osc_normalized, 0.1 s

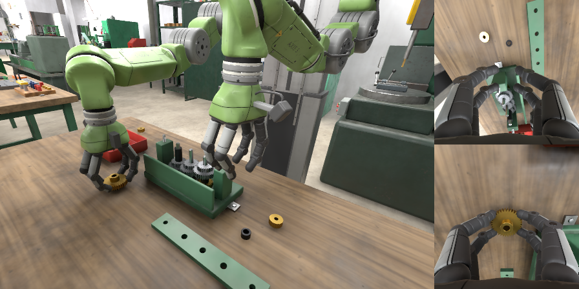R 635 -144 865, -1 0 -100, -100 1 1, 33, tips 19 -24 146, 18 25 146, -18 26 146, -18 -26 146. L 541 136 973, 0 -1 -100, 97 -26 0, 27, tips 18 22 146, 18 -22 146, -18 -22 146, -18 21 146. Base. Camera 832 311 1176, -72 -54 -44, -61 79 3

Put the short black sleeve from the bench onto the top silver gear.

[-0.018, 0.018, 0.127, 0.000, 0.000, 0.000, 0.71, 0.000, 0.000, 0.000, 0.000, 0.000, 0.000, 0.000, 0.000, 0.000, 0.000, 0.000, 0.000, 0.017, 0.047, -0.111, -0.007, 0.003, -0.067, 0.57, 0.000, 0.000, 0.000, 0.000, 0.000, 0.000, 0.000, 0.000, 0.000, 0.000, 0.000, 0.000, 0.000, 0.000, 0.000]
